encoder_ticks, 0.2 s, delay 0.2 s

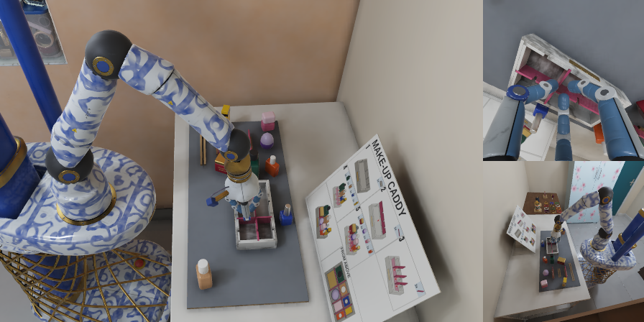R joints -23 22 -19 115 10 37 -108, 499 44 67, 14 -1 -99, -27 96 -5, 15, tips 0 -17 146, 13 9 146, -12 7 146. Torso joints 461. Base. Camera 592 -624 1049, -11 65 -76, 98 18 2
1788,2298,1829,3354,2157,2465,820,15,0,-17,146,13,9,146,-12,7,146,461,0,0,2048

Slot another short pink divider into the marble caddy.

1718,2160,1877,3463,2083,2351,776,16,0,-16,147,14,8,146,-13,8,146,461,0,0,2048
